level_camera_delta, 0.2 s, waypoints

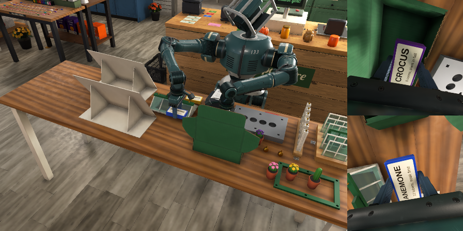R 18 824 1075, 2 100 0, -39 1 -92, 54. L 241 832 976, 1 100 0, 39 0 92, 54. Base. Camera 960, 0 62 79, 100 0 0

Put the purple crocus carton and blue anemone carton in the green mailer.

R500500500500500500498 L499531500500500500498 B500500500
